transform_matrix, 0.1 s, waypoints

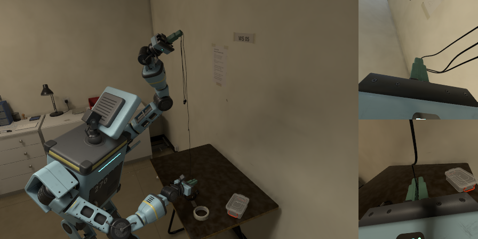R 480 302 198, 37 91 -20, 93 -38 0, 5. L 457 262 1038, 89 3 45, 20 88 -44, 0. Camera 886 -737 1084, -38 84 -39, 92 39 -7
right matrix: 0.077 0.927 0.368 0.480 0.185 -0.376 0.908 0.302 0.980 -0.002 -0.201 0.198; gripper: 0.005
left matrix: 0.410 0.199 0.890 0.457 -0.482 0.876 0.026 0.262 -0.775 -0.440 0.455 1.038; gripper: 0.000

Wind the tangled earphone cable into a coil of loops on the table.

right matrix: 0.070 0.930 0.360 0.476 0.192 -0.367 0.910 0.299 0.979 0.005 -0.205 0.179; gripper: 0.000
left matrix: 0.414 0.192 0.890 0.457 -0.477 0.878 0.033 0.262 -0.775 -0.439 0.455 1.038
